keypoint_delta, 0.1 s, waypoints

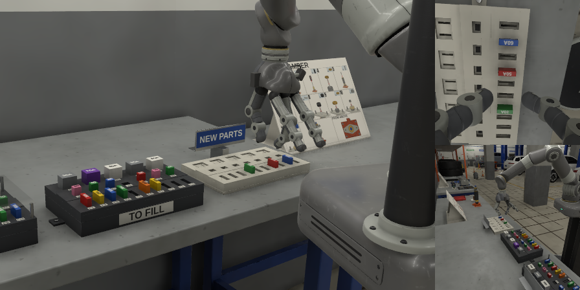R 136 355 1254, 1 100 -2, 62 -2 -78, 35, tips 0 -30 176, 30 124 157, 0 28 178, -30 125 157. Camera 1317, 1 29 96, 100 -4 0

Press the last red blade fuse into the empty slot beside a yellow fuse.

R509530512502501496502499496t500501499i500501500m500499500r500499501
